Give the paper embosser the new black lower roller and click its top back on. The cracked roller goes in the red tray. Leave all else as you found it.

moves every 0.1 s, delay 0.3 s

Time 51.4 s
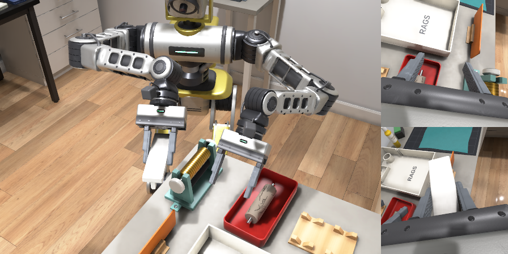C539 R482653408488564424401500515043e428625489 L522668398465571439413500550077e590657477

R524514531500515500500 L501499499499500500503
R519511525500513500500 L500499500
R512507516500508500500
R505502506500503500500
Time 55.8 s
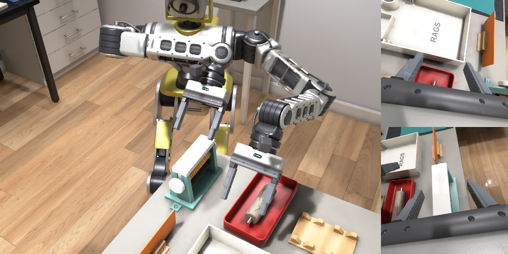C539 R500658442467564431410500544090e449618490 L528669389465570438413500549080e588657476

R500499504
hold
hold
hold
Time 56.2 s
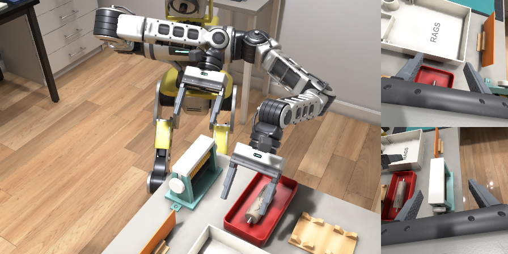C539 R501654450471565430408500538090e446609495 L527669389465570438413500549080e588657476

hold
hold
hold
hold
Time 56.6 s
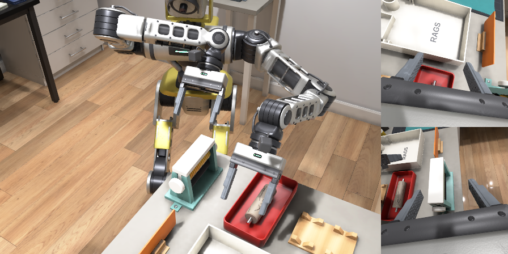C539 R501654450471565430408500538090e446609495 L528669389465570438413500549080e588657476

hold
hold
hold
hold
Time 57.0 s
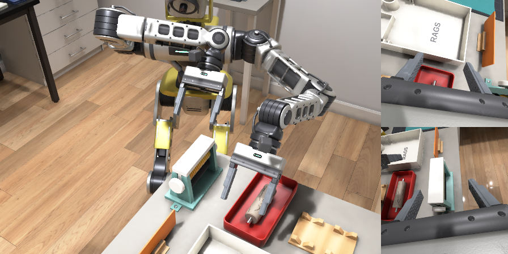C539 R501654450471565430408500538090e446609495 L528669389465570438413500549080e588657476

done
